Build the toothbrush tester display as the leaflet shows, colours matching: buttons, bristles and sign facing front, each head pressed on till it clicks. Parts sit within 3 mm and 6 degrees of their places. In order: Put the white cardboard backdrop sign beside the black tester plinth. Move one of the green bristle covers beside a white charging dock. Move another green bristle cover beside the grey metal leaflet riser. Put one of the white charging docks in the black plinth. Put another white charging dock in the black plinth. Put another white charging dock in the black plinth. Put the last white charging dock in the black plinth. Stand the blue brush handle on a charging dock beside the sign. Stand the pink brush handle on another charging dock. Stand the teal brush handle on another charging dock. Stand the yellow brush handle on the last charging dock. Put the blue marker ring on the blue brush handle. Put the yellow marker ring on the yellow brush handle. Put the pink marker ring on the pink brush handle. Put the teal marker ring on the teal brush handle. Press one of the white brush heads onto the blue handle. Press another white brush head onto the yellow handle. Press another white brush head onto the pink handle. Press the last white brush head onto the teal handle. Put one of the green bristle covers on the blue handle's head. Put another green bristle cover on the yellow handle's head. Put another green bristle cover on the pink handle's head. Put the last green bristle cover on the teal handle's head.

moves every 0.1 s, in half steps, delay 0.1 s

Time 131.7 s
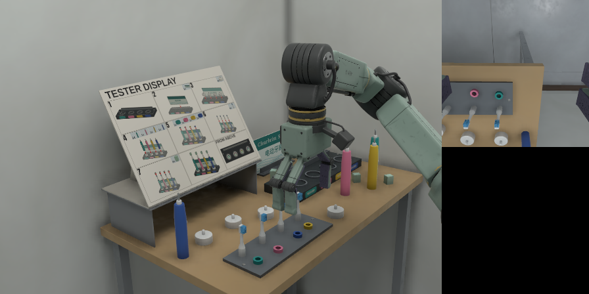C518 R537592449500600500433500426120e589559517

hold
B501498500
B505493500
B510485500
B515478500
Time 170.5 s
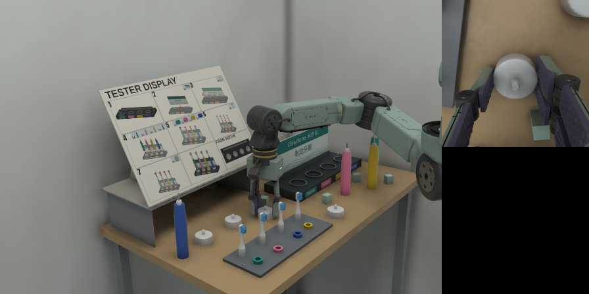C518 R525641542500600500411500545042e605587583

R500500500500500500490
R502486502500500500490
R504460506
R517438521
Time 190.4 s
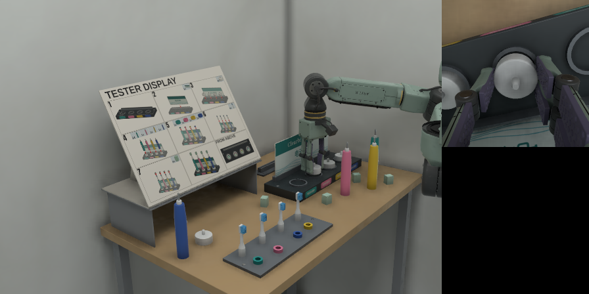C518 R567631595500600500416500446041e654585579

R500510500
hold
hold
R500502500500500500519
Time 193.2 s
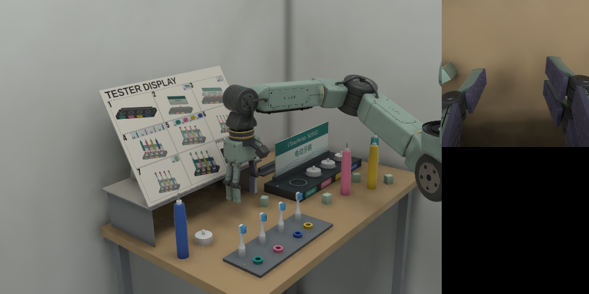C518 R508626535500600500428500431060e592573576

R422504416500492502500
R422506418500492502500
R426510422500492502500
R441516439
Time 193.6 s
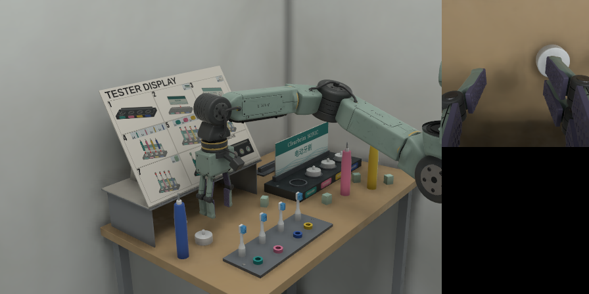C518 R492627518501600501432501427060e571574564

R460522460498496502500
R481522483
R494512494
hold
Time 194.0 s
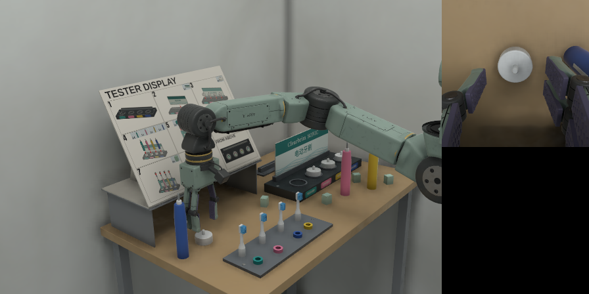C518 R485631510500600500433500425060e562577557

hold
hold
R500524502
R498546504
R498552504
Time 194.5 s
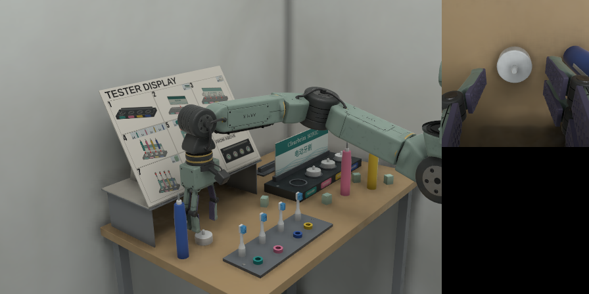C518 R485632510500600500433500425060e562577557

R500538502
R502520500
hold
hold
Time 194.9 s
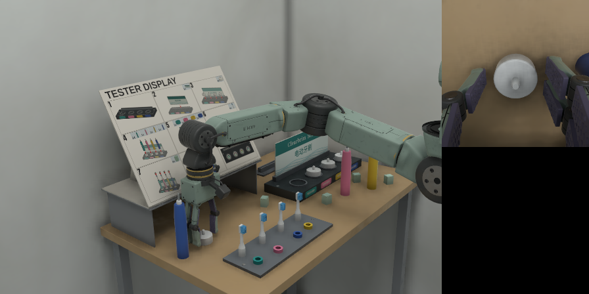C518 R485640511500600500433500425060e562581558

hold
R500500500500500500460
R500500500500500500460
R500500500500500500460
R500500500500500500460
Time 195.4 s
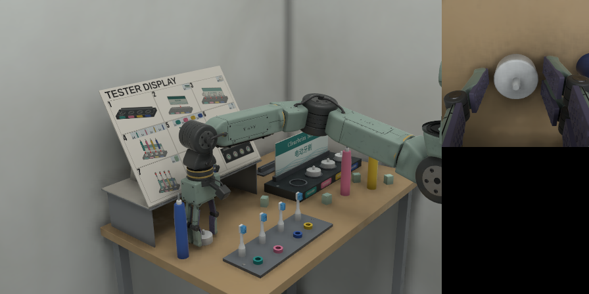C518 R485641511500600500433500426052e562581558

R500500500500500500460
R500500500500500500490
R500500500500500500490
R500500500500500500490
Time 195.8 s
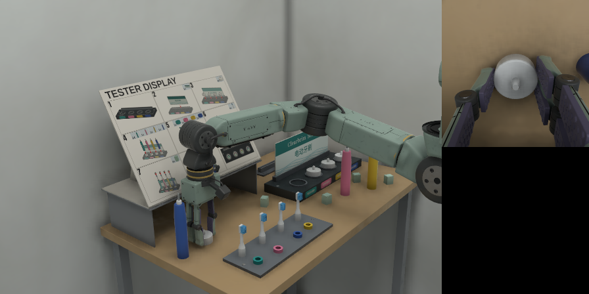C518 R485641511500600500433500426041e562581558

R504490506
R513472515
R532464534
R557468557e562472545
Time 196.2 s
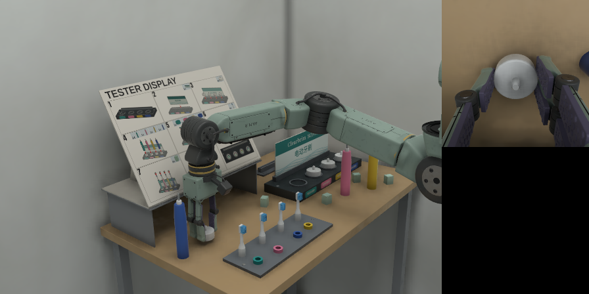C518 R487637513500600500433500425041e563580559

R572482573e579480556
R578486580
R578488580
R578488580
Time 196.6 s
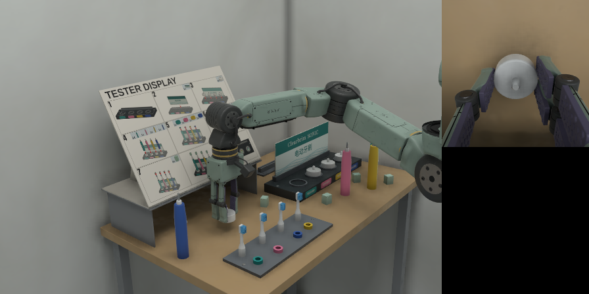C518 R501633528499600500433499426041e579576570

R578488580
R580490582
R578490580
R578490580
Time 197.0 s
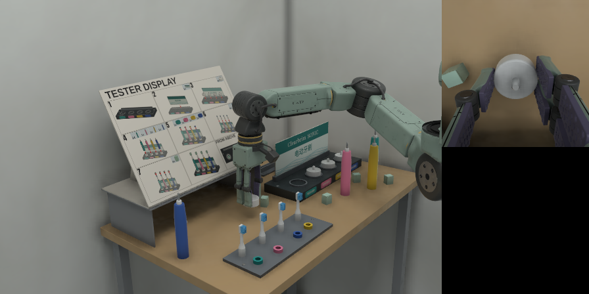C518 R518631544499600500433499426041e598576579

R578488582
R580488582
R580488582
R578490578
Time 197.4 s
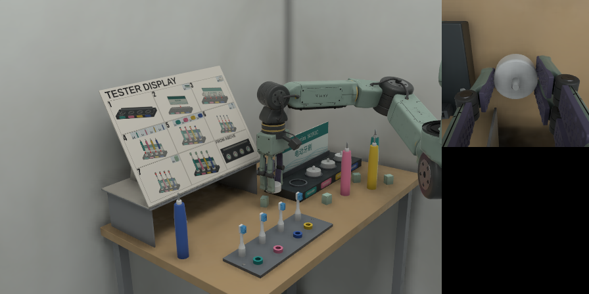C518 R534628560499600500433499425041e619577583

R574492576
R572498575
R555506559
R536516538
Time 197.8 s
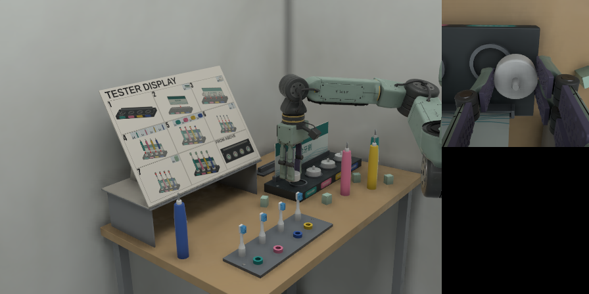C518 R549627576499600499433499425041e637580583

R519518519
hold
hold
hold
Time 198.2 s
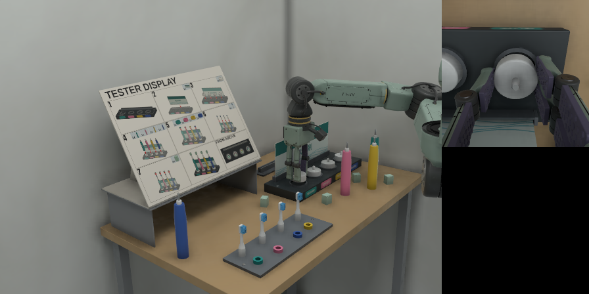C518 R553630579500600500433500425041e642582582

R498506500
R498514500502500500500
R498518500
R498518500
hold
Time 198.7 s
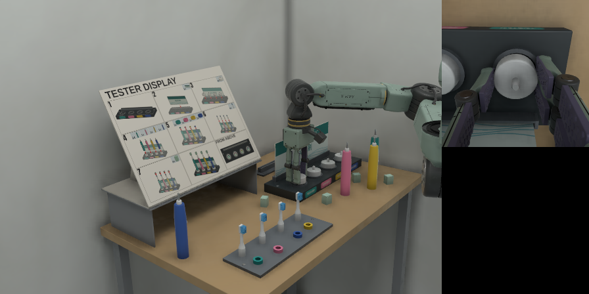C518 R553632579500600501433501425041e642583582

hold
hold
R500502500500500500513
hold
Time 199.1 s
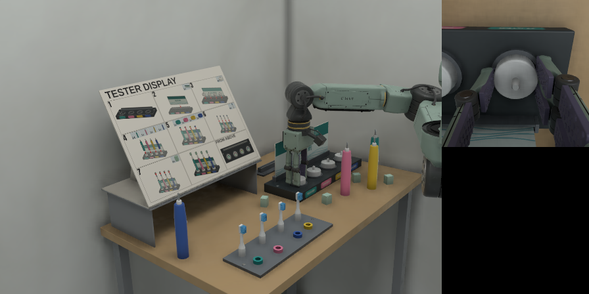C518 R552634579500600501433500425041e642583583

hold
hold
hold
hold
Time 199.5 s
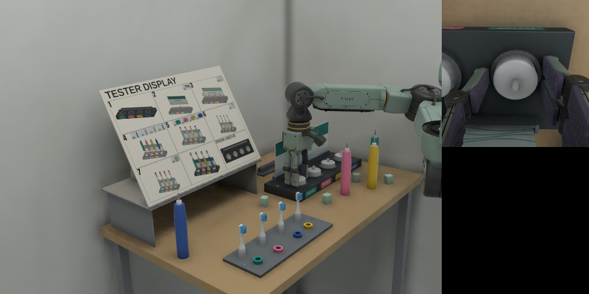C518 R552634579500600501433500425054e642583583

R500488500
R500470500
R492450490500506500500
R477440473500514500500
R458444454500524500500e454448492
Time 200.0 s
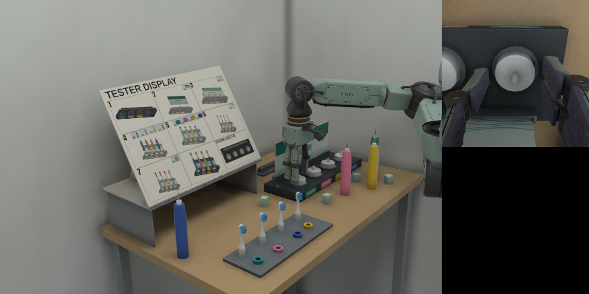C518 R552628579500600501432500426054e641581582

R445458439500532500500
R437470431500538500500
R434476429500540500500
R434476429498538500500
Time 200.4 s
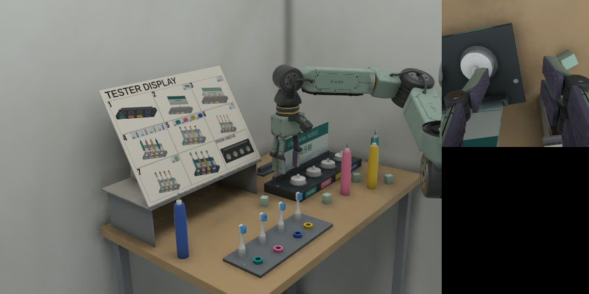C518 R541619567500600501418501442054e630571581

R436476429498538500500e421482490
R436476429500538500500e417494490
R434478429500538502500
R434478427500538502500e417492478
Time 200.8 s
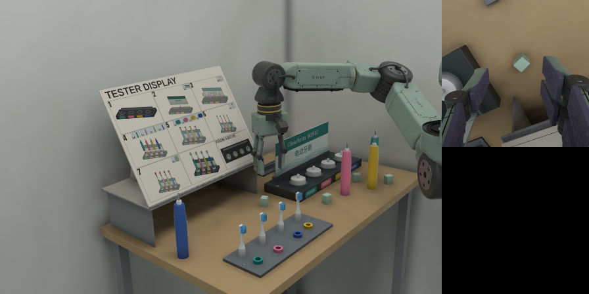C518 R528614553501600500406501467054e613566578

R436476429500540502500e415500476
R434476427498540500500
R434478429498538500500
R434476429500538502500e422488460
